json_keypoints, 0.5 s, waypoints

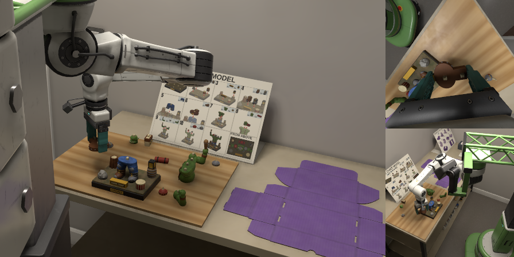R 678 7 956, 0 0 -100, 84 55 0, 76. Base. Camera -626 -253 1651, 90 -3 -43, 0 -100 7
{"arm": {"points": [677.6, 6.6, 1076.2, 637.6, -19.7, 956.1, 717.9, 33.3, 956.3]}, "base": [0.0, 0.0, 0.000]}

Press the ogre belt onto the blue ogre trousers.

{"arm": {"points": [653.9, -44.2, 1092.3, 608.6, -50.8, 972.2, 699.9, -37.1, 972.5]}, "base": [0.1, -0.2, 0.000]}
